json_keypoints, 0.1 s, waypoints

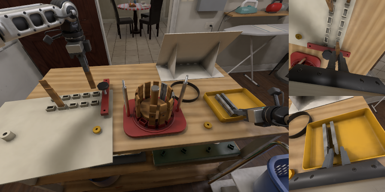R 509 -389 25, 68 18 -71, 25 -97 -1, 22. L 567 309 177, -1 0 -100, 95 30 -1, 9. Base. Head 5 44. Camera 122 8 462, 71 7 -70, 10 -100 0
{"right": {"points": [428.0, -410.7, 110.6, 504.0, -368.5, 25.4, 514.6, -409.1, 25.0]}, "left": {"points": [567.8, 309.8, 297.4, 580.8, 313.7, 177.3, 553.3, 305.1, 177.5]}, "base": [0.0, 0.0, 0.000], "head": [0.096, 0.770]}

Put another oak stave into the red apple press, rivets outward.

{"right": {"points": [416.5, -410.3, 167.4, 484.7, -370.4, 74.7, 495.2, -411.1, 74.4]}, "left": {"points": [559.4, 288.3, 356.5, 566.6, 294.9, 236.5, 551.1, 282.2, 236.5]}, "base": [0.0, -0.1, 0.000], "head": [0.098, 0.770]}
